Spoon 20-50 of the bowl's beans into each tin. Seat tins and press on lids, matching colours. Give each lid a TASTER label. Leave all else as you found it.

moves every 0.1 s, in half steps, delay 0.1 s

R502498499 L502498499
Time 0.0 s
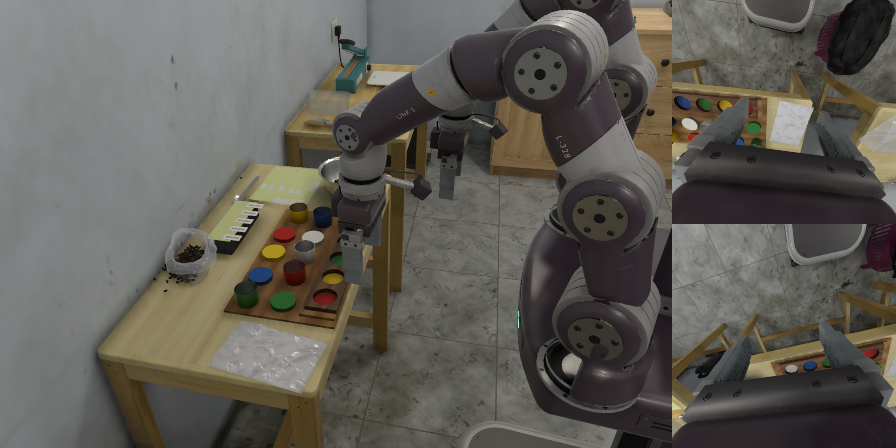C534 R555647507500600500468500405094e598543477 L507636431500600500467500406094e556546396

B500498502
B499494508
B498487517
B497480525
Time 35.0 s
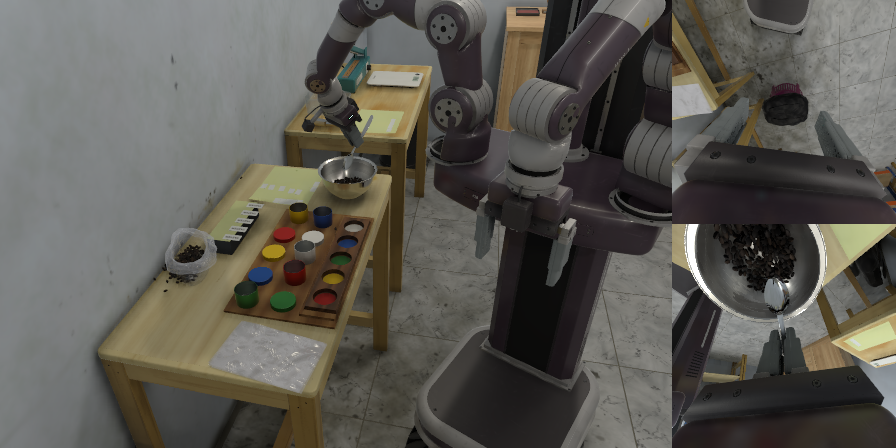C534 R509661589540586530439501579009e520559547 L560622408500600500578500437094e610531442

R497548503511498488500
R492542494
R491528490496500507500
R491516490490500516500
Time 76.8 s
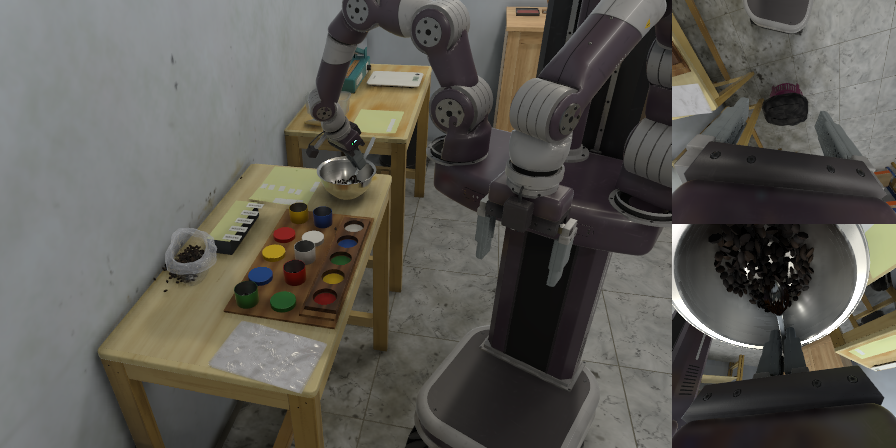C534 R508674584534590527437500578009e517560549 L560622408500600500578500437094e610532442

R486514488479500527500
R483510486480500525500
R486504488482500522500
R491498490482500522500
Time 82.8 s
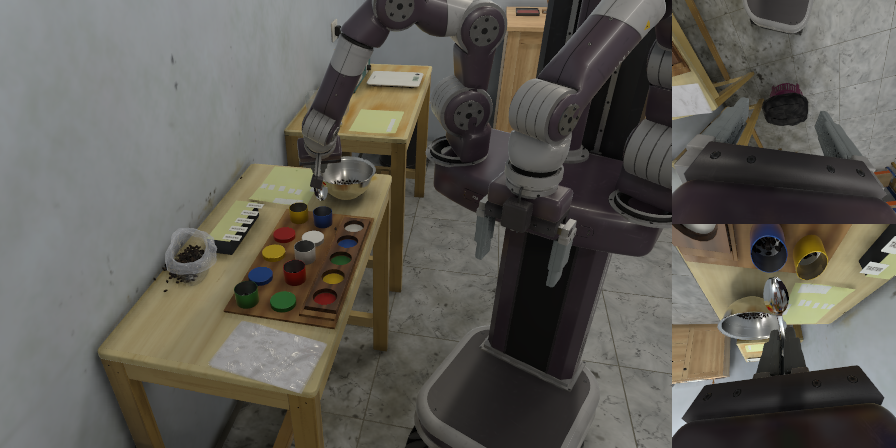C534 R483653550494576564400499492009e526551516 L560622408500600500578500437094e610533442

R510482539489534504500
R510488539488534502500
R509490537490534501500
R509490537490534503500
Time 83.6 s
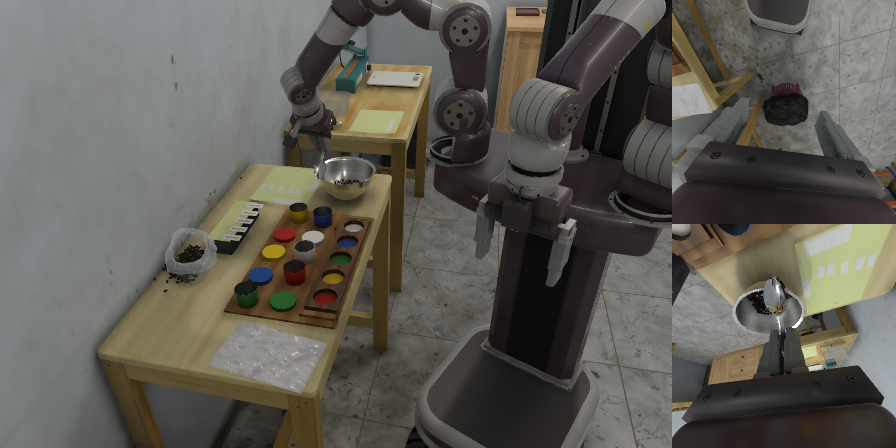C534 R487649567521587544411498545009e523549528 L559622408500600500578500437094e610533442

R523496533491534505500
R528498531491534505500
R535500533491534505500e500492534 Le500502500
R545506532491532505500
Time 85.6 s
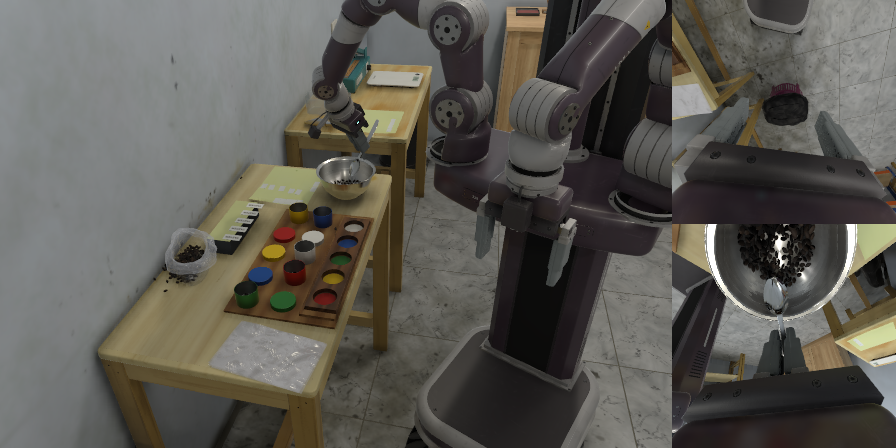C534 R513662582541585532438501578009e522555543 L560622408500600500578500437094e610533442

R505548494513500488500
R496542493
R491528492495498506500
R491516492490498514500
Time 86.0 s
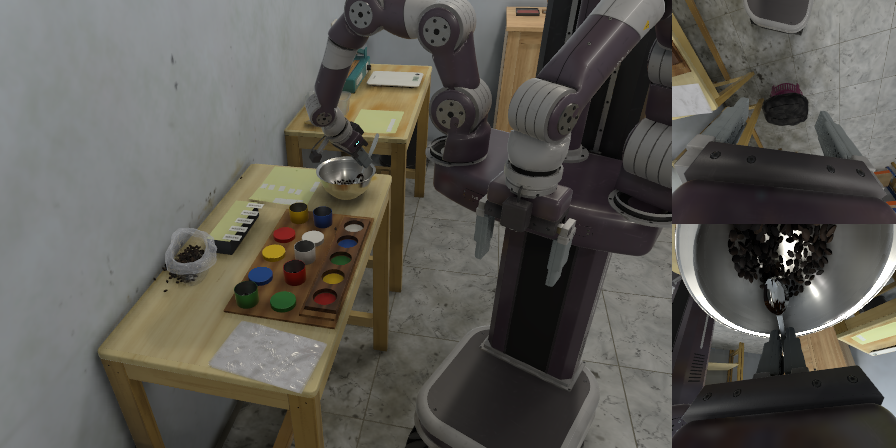C534 R513671581545582536437500578009e516563543 L559622408500600500578500437094e610533442

R486510490486500517500
R481510487485500519500
R484512488480500523500
R489510493477500528500
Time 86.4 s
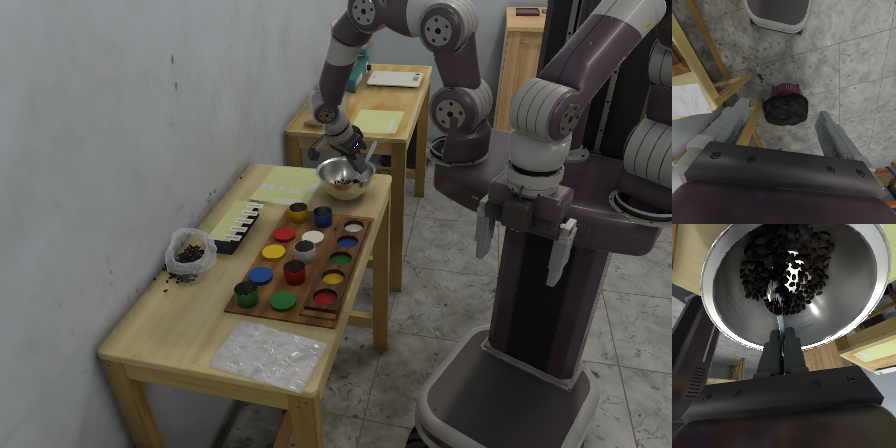C534 R509674578532591525437501578009e519560545 L559622408500600500578500437094e610533442

R493506496478500530500
R490502495477500528500
R490500495477500528500
R488496495477500528500
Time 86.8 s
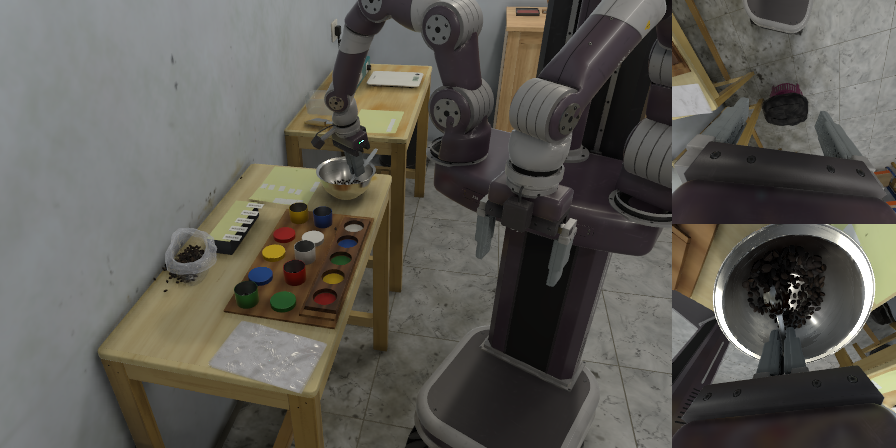C534 R507675577512599509437500578009e525556551 L560622408500600500578500437094e610533442

R491492497482500524500
R493492498484500522500
R495490497482500522500
R495486497480500525500
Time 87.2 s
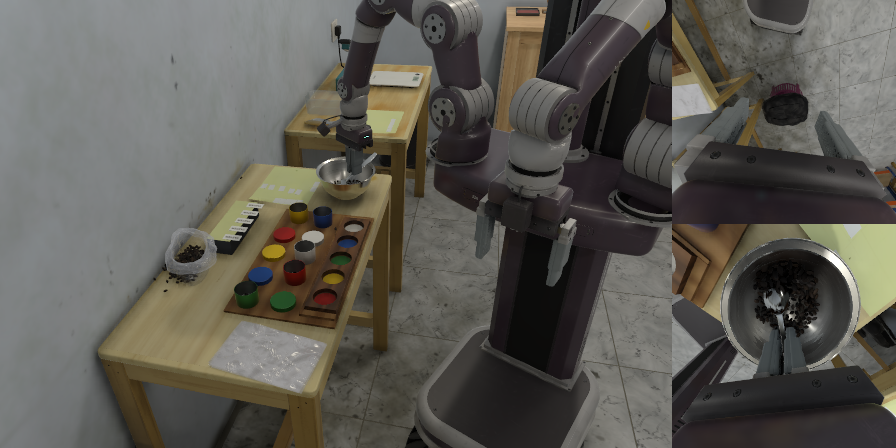C534 R505674577495600495438500578009e529554555 L560622408500600500578500437094e610533442

R498486499480500525500
R499488498480500525500
R500484500484498522500
R503480503485498519500
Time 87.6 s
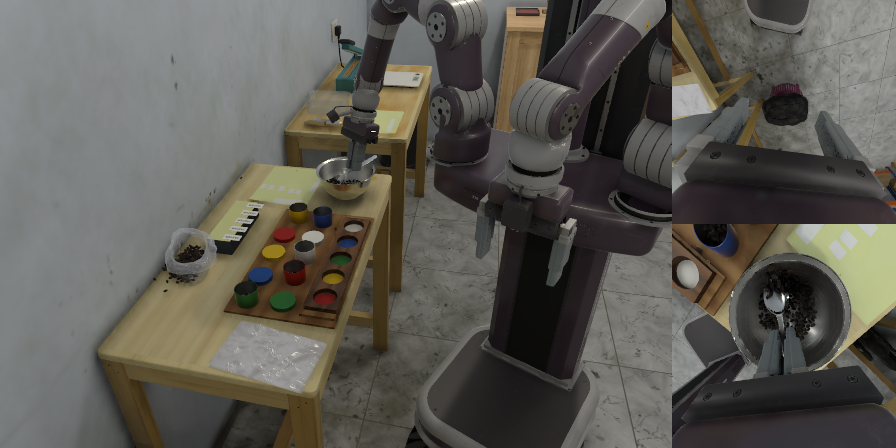C534 R504671577477596482437500578009e536555558 L560622408500600500578500437094e610533442

R507478504483500520500
R510474505484500522500
R510476505482500524500
R505482503480498525500
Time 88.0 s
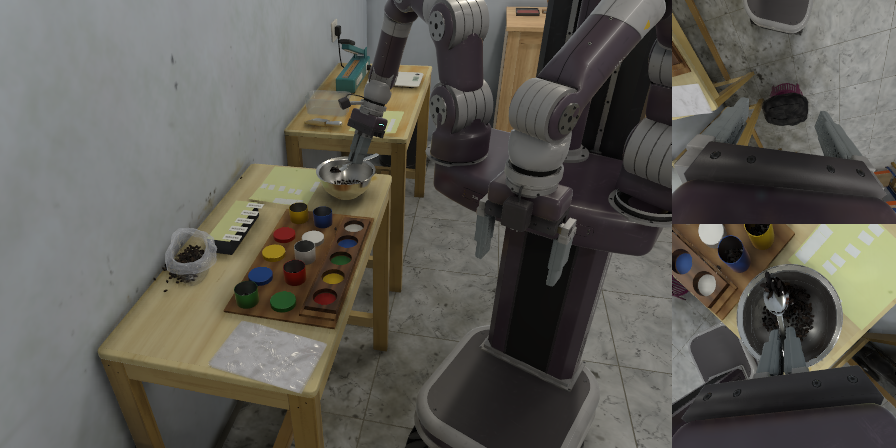C534 R506666579462588470437500578009e543557562 L560622408500600500578500437094e610533442

R492490494484488517500
R474494485493476511500
R464498478501468504500
R461502474504466499500
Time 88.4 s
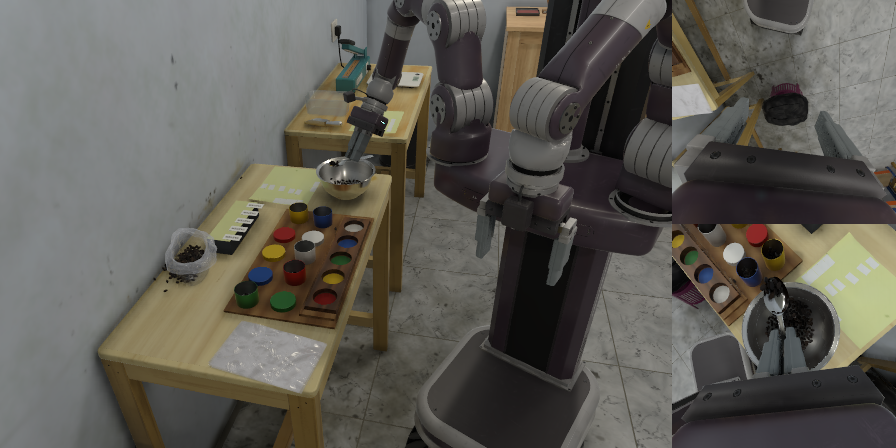C534 R501665576461582458426499567009e540560565 L560622408500600500578500437094e610533442

R458502473505466496500
R456500472508466498500
R457500469508464498500e451500492 Le500502500
R457500469506466498500
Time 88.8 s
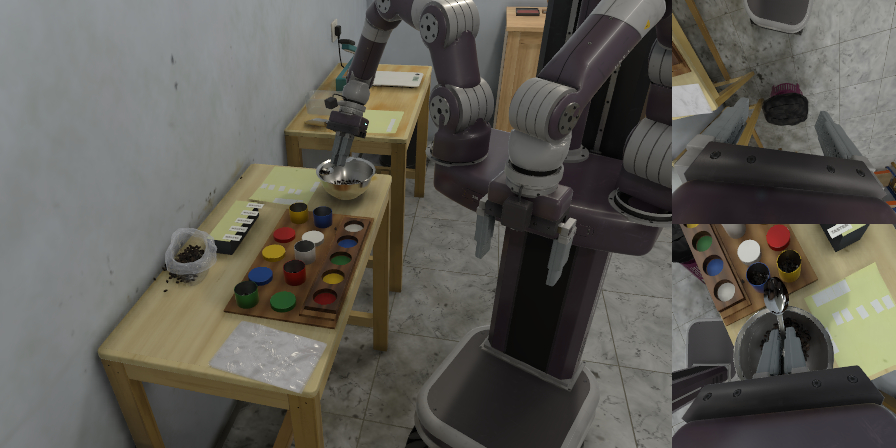C534 R490666569477585453409499542009e530561563 L560622408500600500578500437094e610533442

R455502468505466496500
R454502466505466496500e447504485 Le500502500
R453500464506466498500
R458500467506468498500
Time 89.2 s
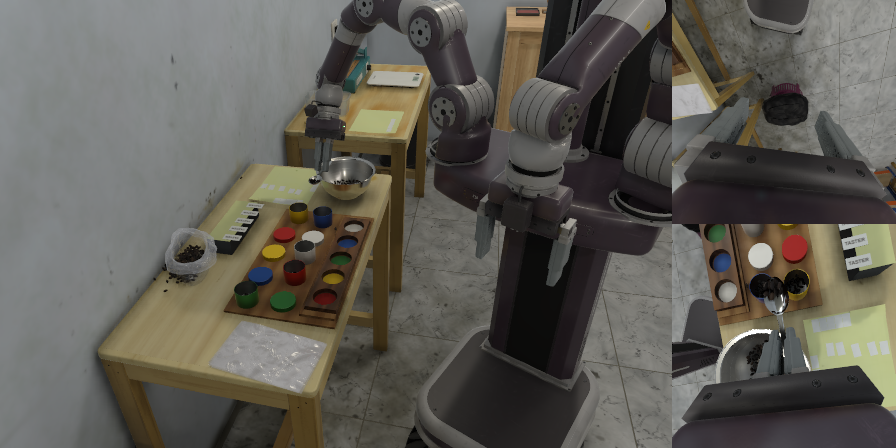C534 R480666562492588453401500517009e519562560 L559622408500600500578500437094e610533442

R475500479504480499500
Re485498500 Le500502500
R500496500
hold
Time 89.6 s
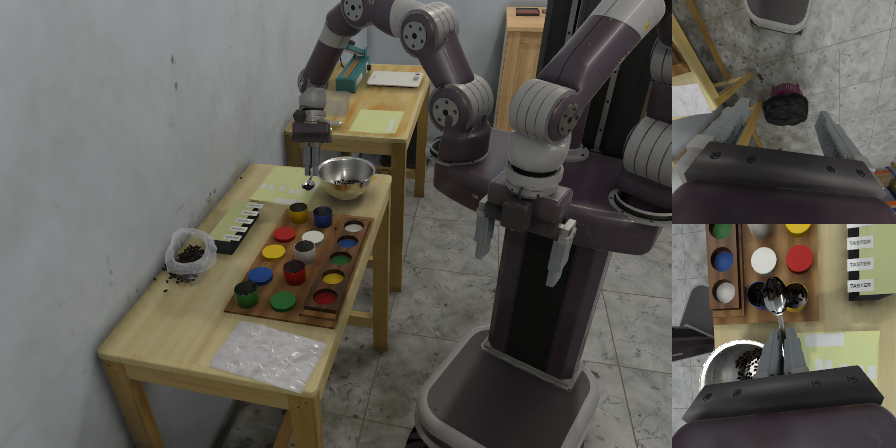C534 R478667560495588453401500511009e515562559 L560622408500600500578500437094e610533442

R502498499
hold
hold
R489506504514500498500
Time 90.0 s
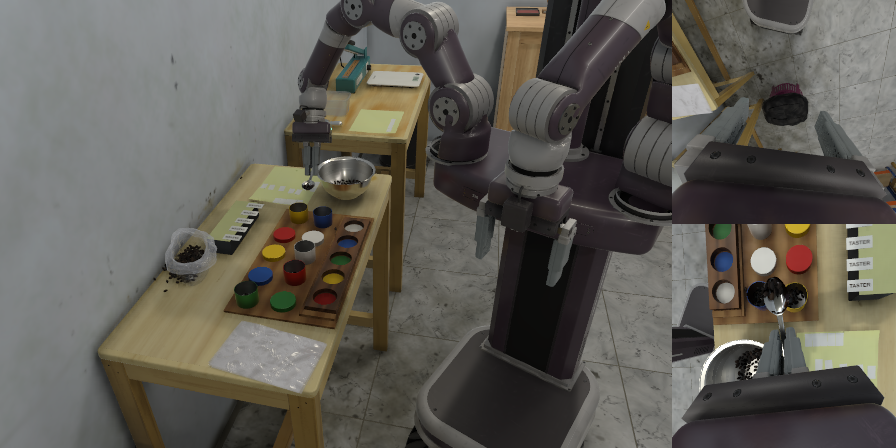C534 R478667560495588453401500511009e515562559 L560622408500600500578500437094e610533442

R475512506529500498500
R470514503534500496500
R473514502537500497500
R483510499537500497500
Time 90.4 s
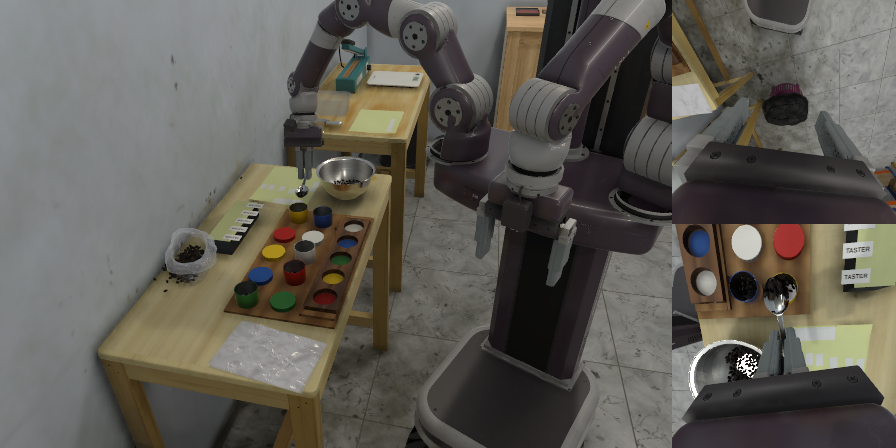C534 R472670561498597475401501511009e511560551 L559622408500600500578500437094e610533442

R494506495537498497500
R498502494537494497500
R498498492535492498500
R496492493535490498500
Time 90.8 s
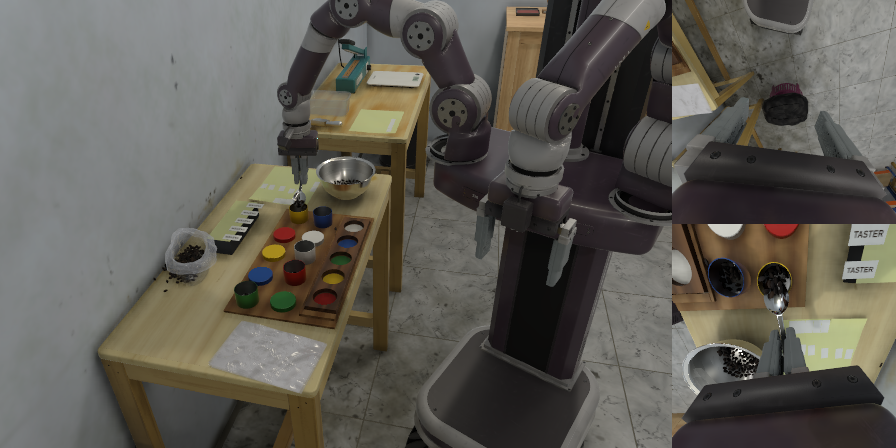C534 R470671560500600502400500507009e509558542 L560622408500600500578500437094e610533442

R496488493535490498500
R497486490533490498500
R495484491534490500500
R495484491535490500500
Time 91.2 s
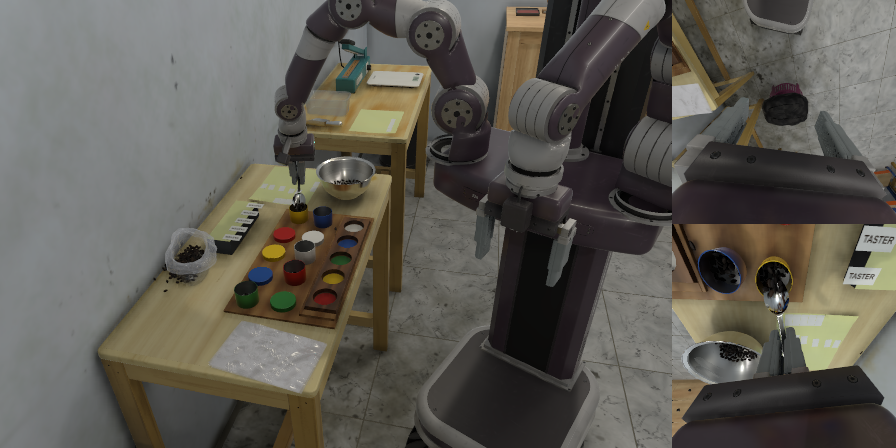C534 R469668558499595530400500498009e508556532 L560622408500600500578500437094e610533442

R496484489535490500500
R498484486534490502500
R498484486535488504500
R500484485535488504500
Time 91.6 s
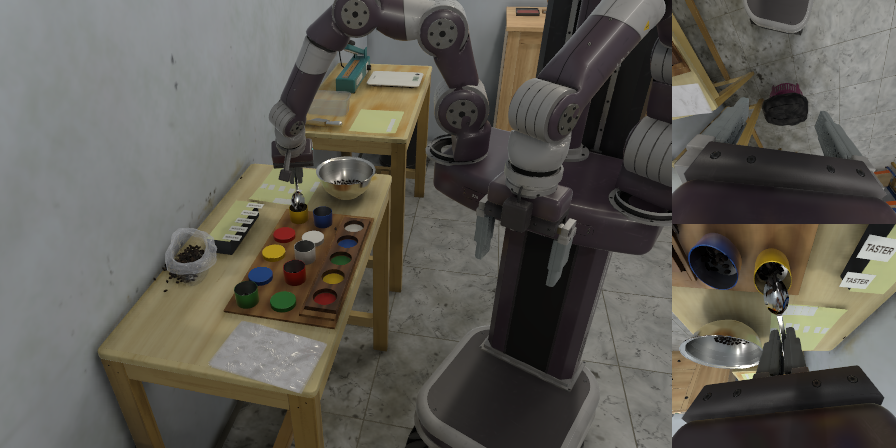C534 R468666555495586551400500491009e510558522 L559622408500600500578500437094e610533442

R499484484533490505500
R500480485528492504500
R501472491520494502500
R506456500507502502500
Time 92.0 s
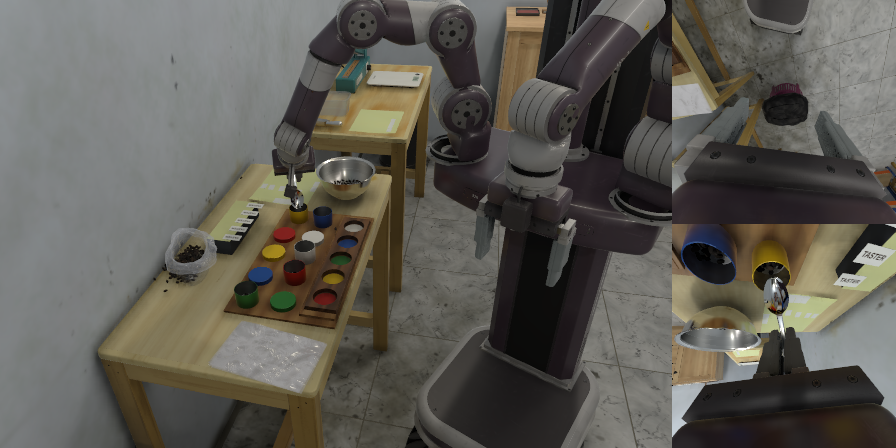C534 R467661552489573567401500484009e511560515 L559623408500600500578500437094e610533442

R512444511496510501500
R520452523488520502500
R528468531486530502500
R531480532488534502500
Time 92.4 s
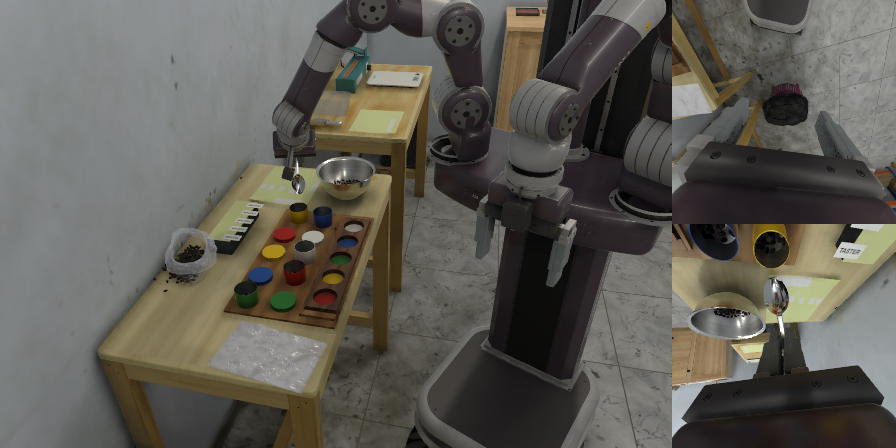C534 R472652557499578562400498501009e516553519 L560622408500600500578500437094e610533442

R530488530488534502500
R530490530488534502500
R532488530489534504500
R534490529489534504500
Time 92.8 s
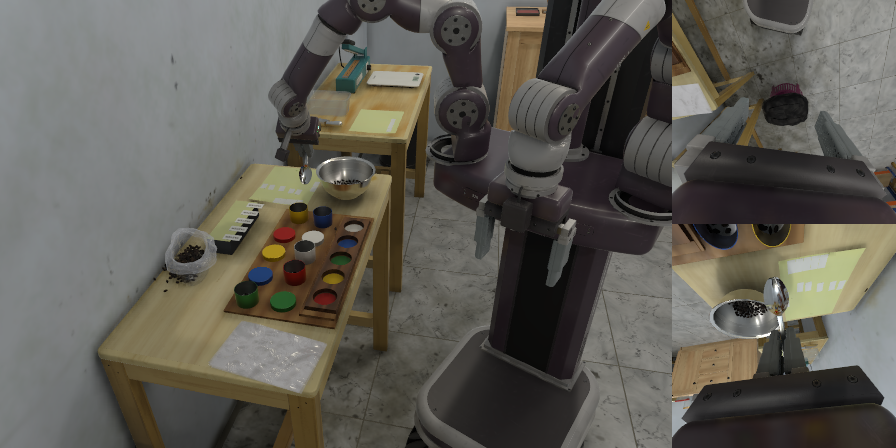C534 R477650563511583555403497524009e517550525 L559623408500600500578500437094e610533442

R533490527490534503500
R535492527490534503500
R537494526489532504500
R542496527489532504500
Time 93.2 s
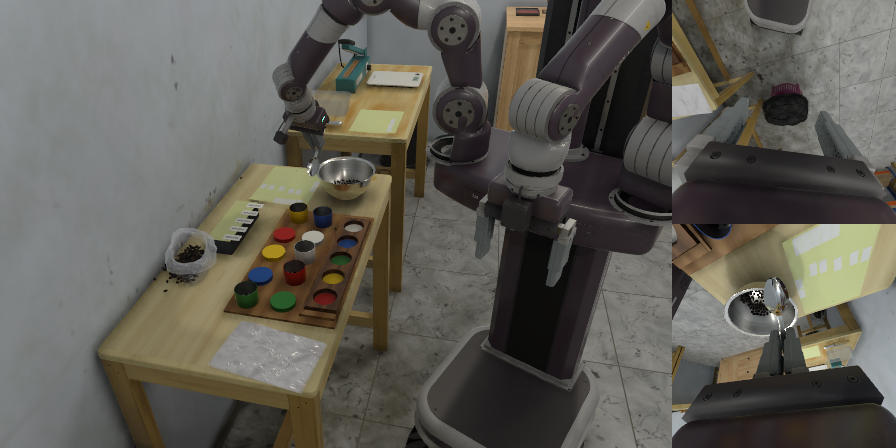C534 R484649569521588543412498548009e519549530 L559622408500600500578500437094e610533442

R546496528490534503500
R548500527490534503500
R552504528491534505500
R557510529494532506500
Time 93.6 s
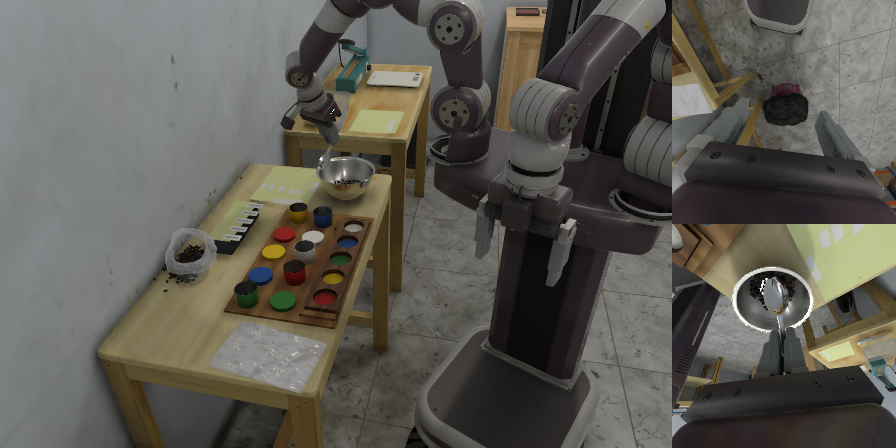C534 R495649575528591530427500569009e523547537 L559622408500600500578500437094e610533442

R554510527495528506500
R534506517497516503500
hold
hold
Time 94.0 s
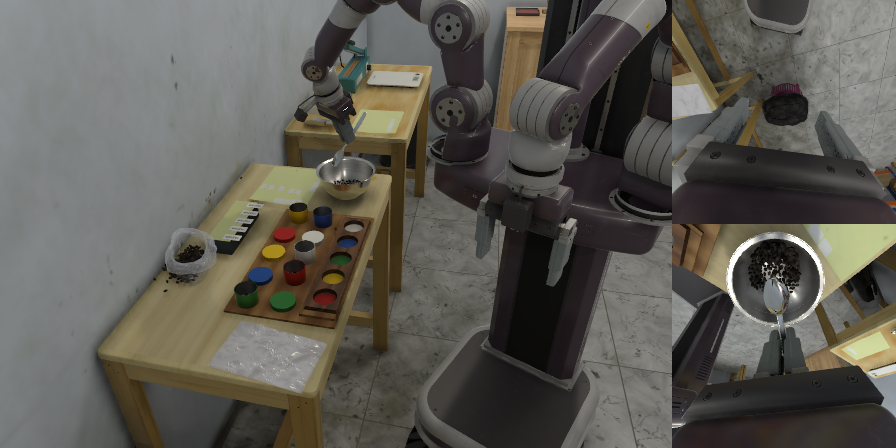C534 R502651579529593523437500578009e526547540 L560622408500600500578500437094e610533442

hold
hold
hold
R519510513505500494500
R535526525508500491500
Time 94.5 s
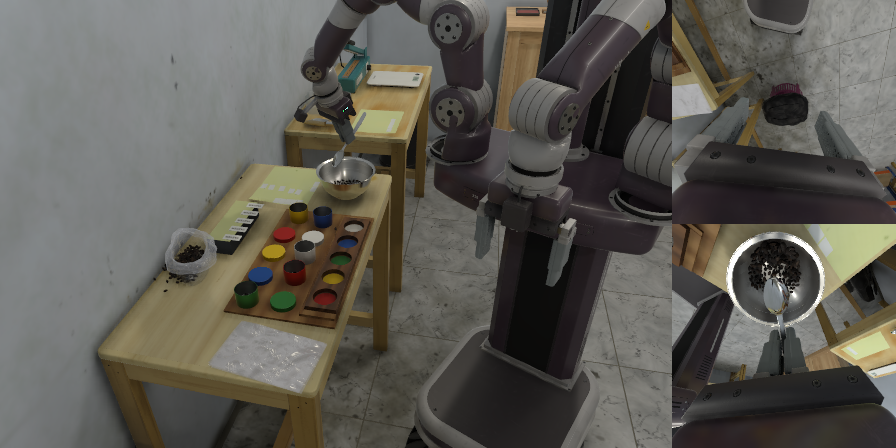C534 R503652580531592524437500578009e525548541 L560622408500600500578500437094e610533442

R544536535511500488500
R547538536512500486500
R535540527517500480500
R519538515520500477500
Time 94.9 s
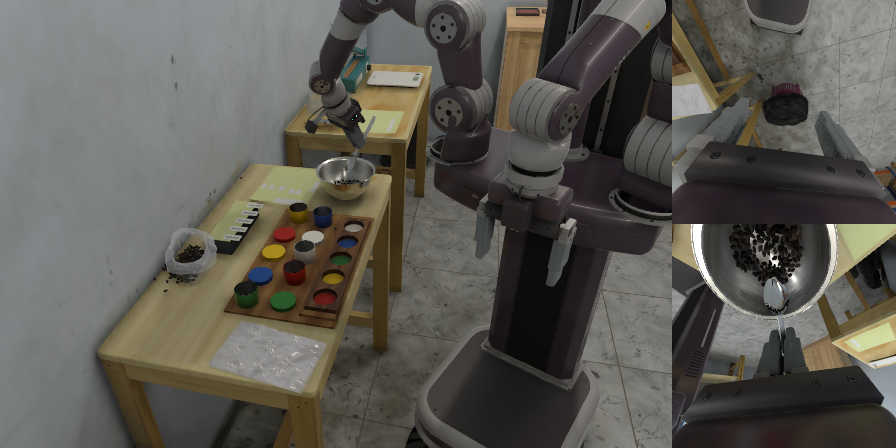C534 R511660587539587530438501578009e521555545 L560622408500600500578500437094e610533442

R502538501519498480500
R491540492514498485500
R488536487501500502500
R488528487485500519500
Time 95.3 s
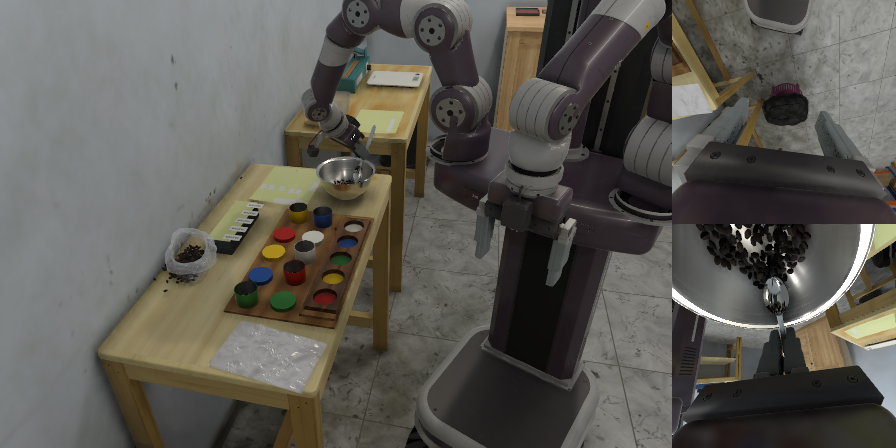C534 R511669587550577540437500578009e513565546 L559622408500600500578500437094e610533442

R488520487479500527500
R483516486477500528500
R483514486477500528500
R485514486478500530500
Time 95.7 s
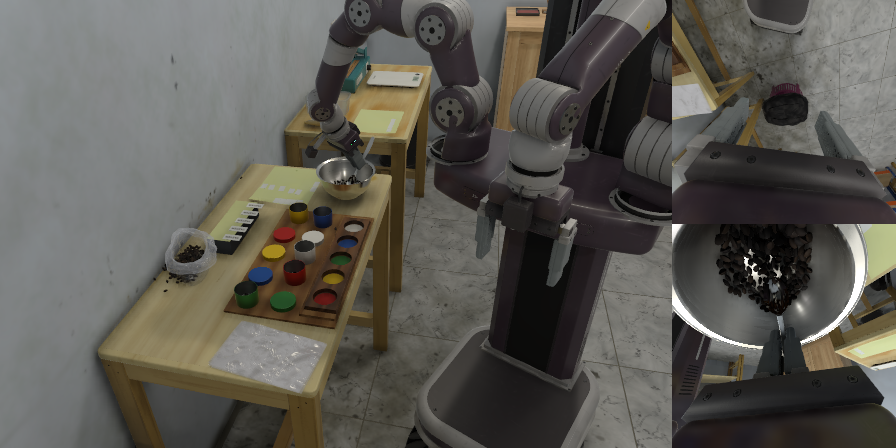C534 R507674584532591525437500578009e518561548 L560622408500600500578500437094e610533442

R487512485479500527500
R488508487480500523500
R488502489480500523500
R488496489480500525500
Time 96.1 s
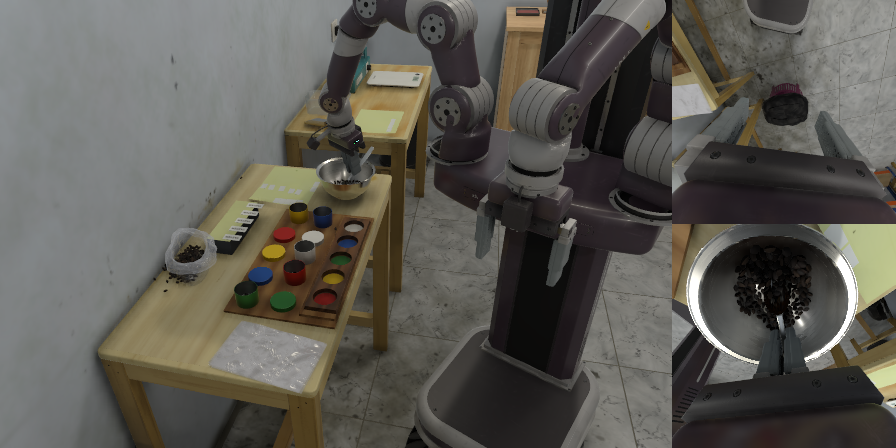C534 R505676581516598512437501578009e522559552 L560622408500600500578500437094e610533442

R491490490480500525500
R494488494480500525500
R496488495480500525500
R497488497480500525500
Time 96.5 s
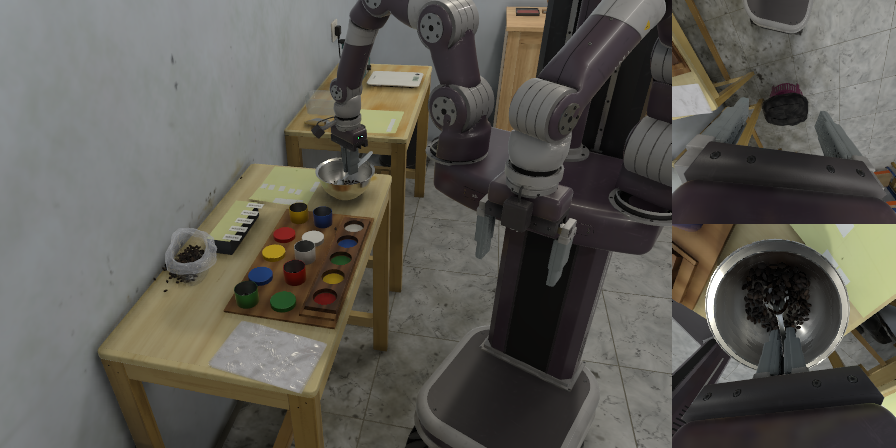C534 R502674580495600496438500578009e528555556 L560622408500600500578500437094e610533442

R499486496479498525500
R497482497481498527500
R500480500482500524500
R505480503483500520500
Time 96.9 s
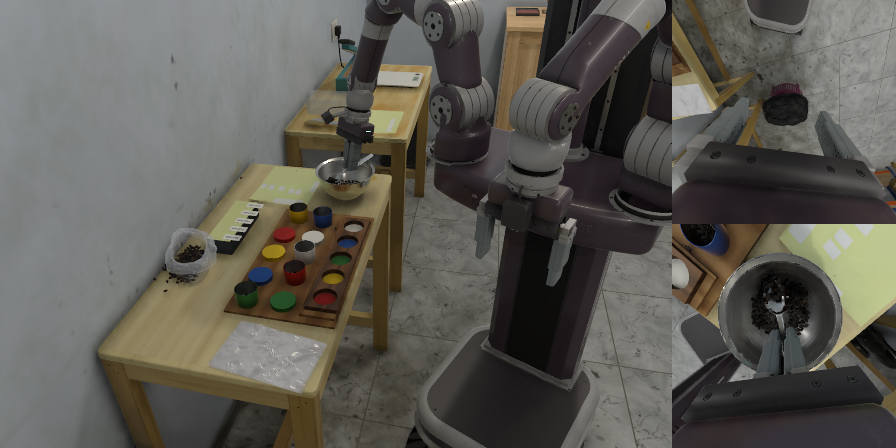C534 R502672579479597484437500578009e535556559 L560622408500600500578500437094e610533442

R510478505483500520500
R511474507484500522500
R510476505480498525500
R506482498480496525500
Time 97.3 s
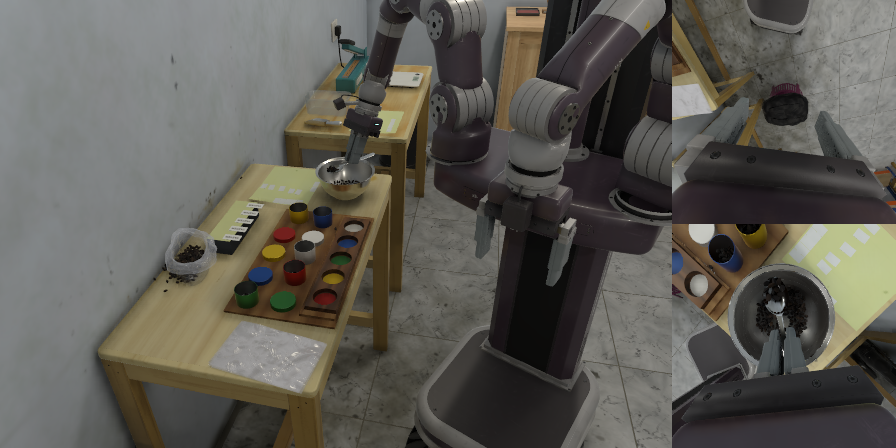C534 R504667581465589472437500578009e541557564 L560622408500600500578500437094e610533442

R497488478485488519500
R487494452493476511500
R479498433499468504500
R474500422504466499500
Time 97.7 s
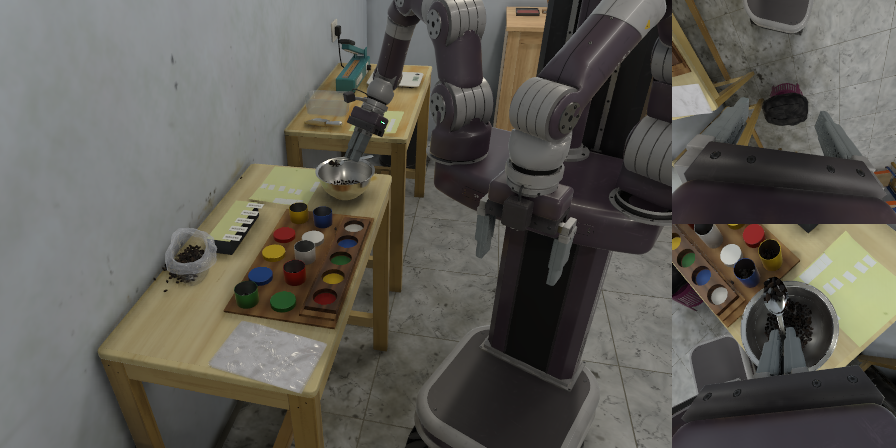C534 R501665572461581458426499567009e540559564 L560622408500600500578500437094e610533442

R473500418505464496500
R472500416506462498500
R470500417504462499500
R470500417506462498500
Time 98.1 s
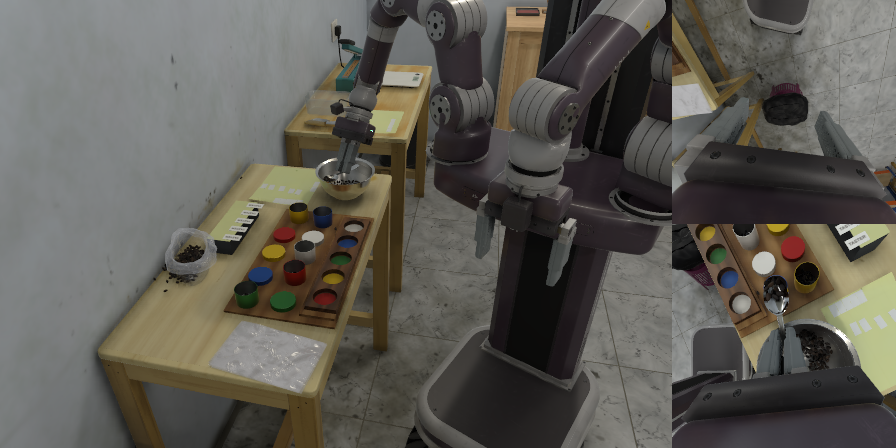C534 R496665556473584453412498547009e531557555 L560622408500600500578500437094e610533442

R469500413506464498500
R469500411506464498500
R468500409506462498500
R468500409504464499500
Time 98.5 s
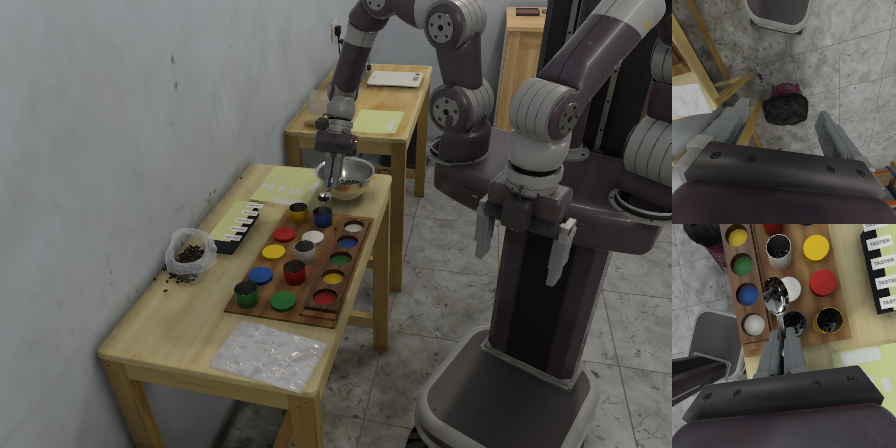C534 R489666538489587451402499520009e522555544 L560622408500600500578500437094e610533442

R469502411504466499500
R472500423504470499500
R483498451502482499500
R495498483500494500500
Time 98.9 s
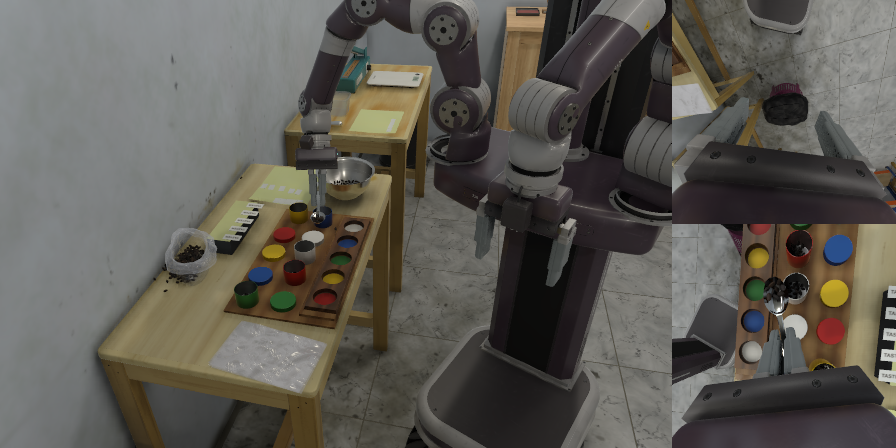C534 R482667520502588453400500496009e515556535 L559623408500600500578500437094e610533442

hold
hold
hold
hold
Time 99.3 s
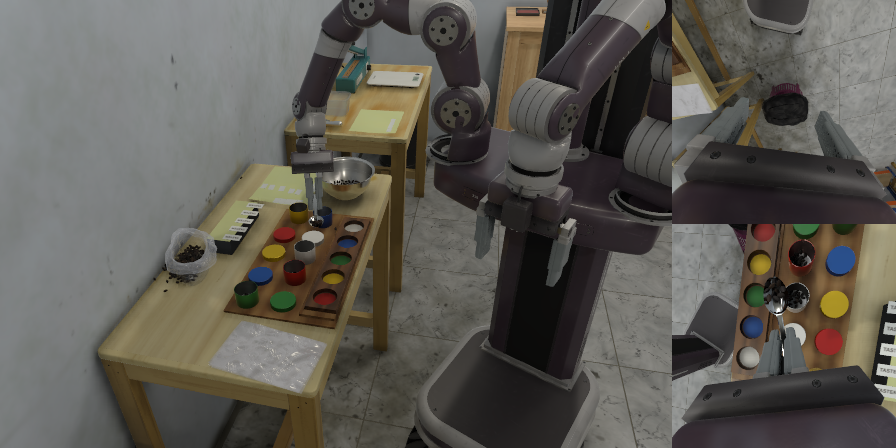C534 R482667519503588453400500495009e515556535 L560622408500600500578500437094e610533442

R485504500515500502500
R471512502530500501500
R467514502538500501500
R471514501539498503500
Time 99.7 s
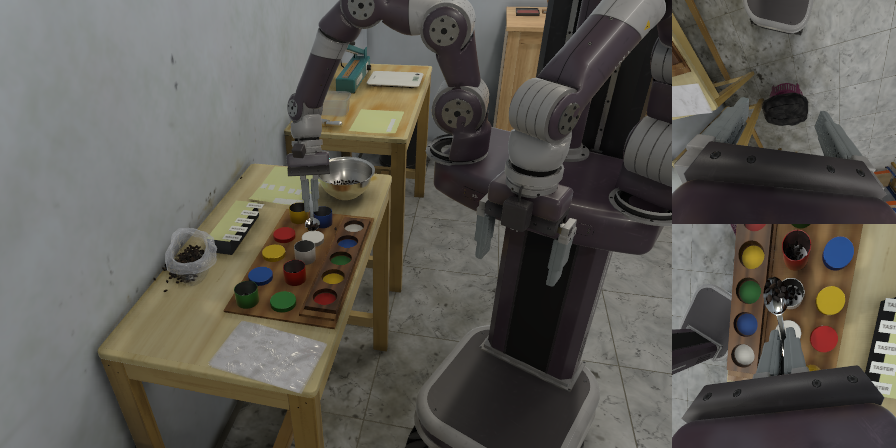C534 R477669520503595470400501495009e512555529 L559622408500600500578500437094e610533442

R482510497537496503500
R494506494537494503500
R496500493535488506500
R493496492533484507500
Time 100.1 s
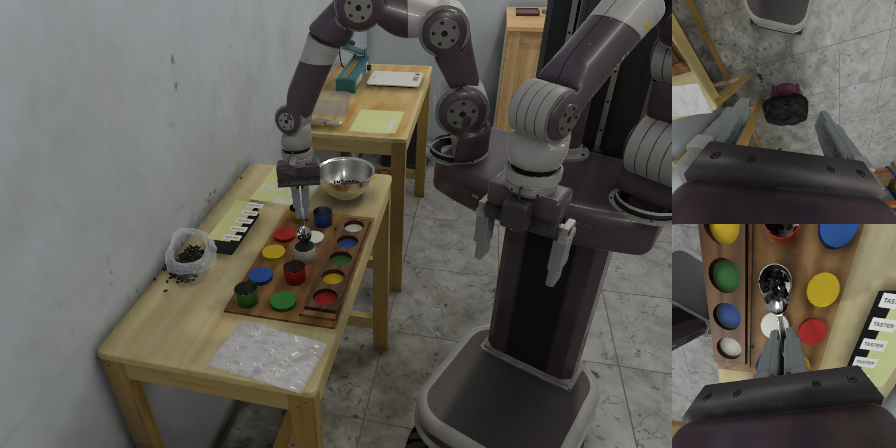C534 R474671519501600494400500490009e510554520 L559622408500600500578500437094e610533442

R493492492533482505500
R493490492531480505500
R493486492531480507500
R493484490532480509500
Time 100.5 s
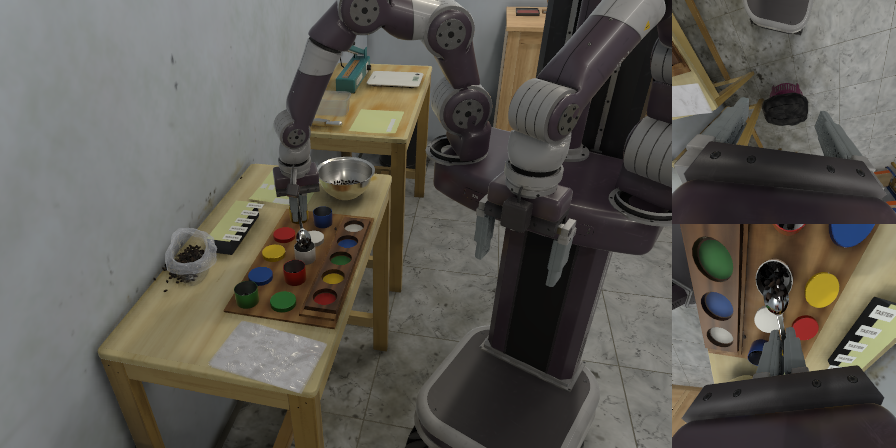C534 R472670516496598517403500476009e512554511 L559623408500600500578500437094e610533442

R494484487531478512500
R496484487529478512500
R498484486529480512500
R500484485529480514500
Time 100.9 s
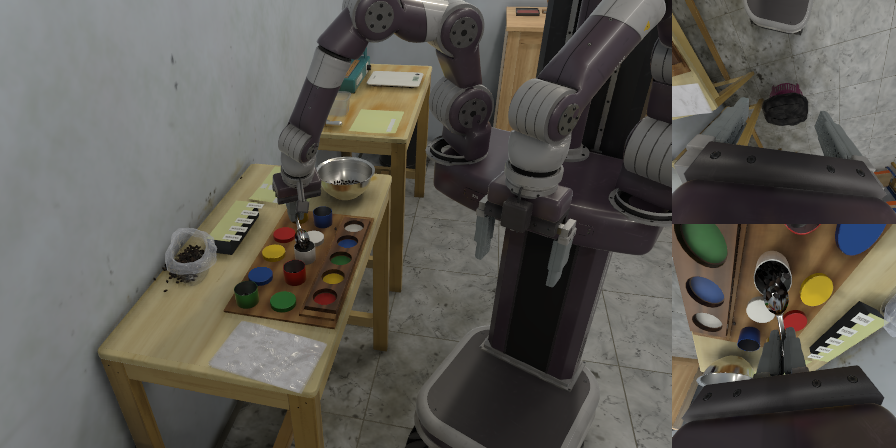C534 R470667513484591538408500461009e516556503 L559623408500600500578500437094e610533442

R501486483529480514500
R501486483527480515500
R505486484526480515500
R506482486521482514500
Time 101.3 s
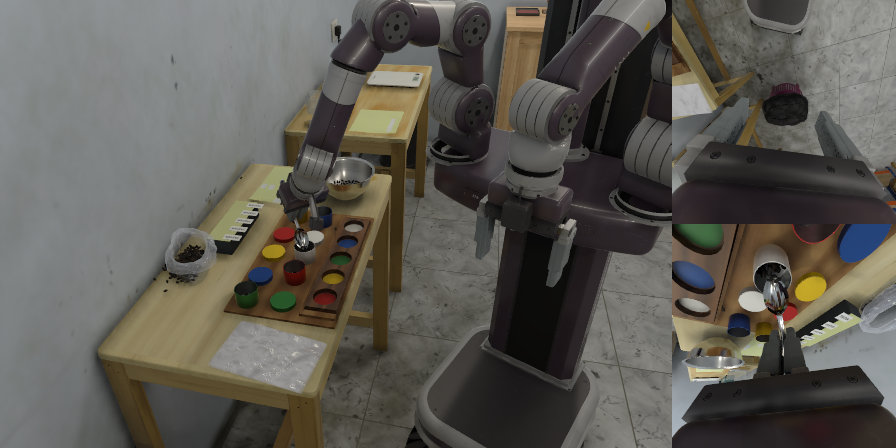C534 R470664510467579552415500447009e521559496 L559623408500600500578500437094e610533442

R505464494511490509500
R502450508500500500500
R506450534495516497500
R511460557491528499500
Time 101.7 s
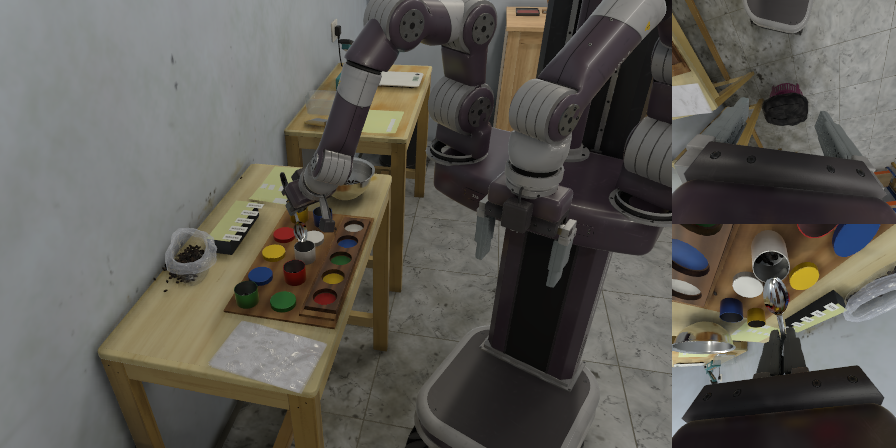C534 R471656510461574555418499443009e526554498 L560623408500600500578500437094e610533442

R514474567491534499500
R517486570491538499500
R517492570492538500500
R519492568492536500500
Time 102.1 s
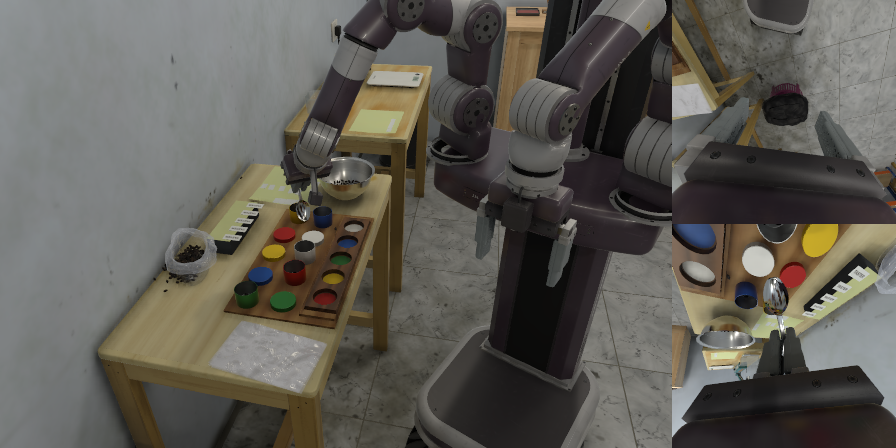C534 R474651526478579558405496469009e526550506 L559623408500600500578500437094e610533442

R521492567494538500500
R521492567494538500500
R521492567492538500500
R522492564492538500500
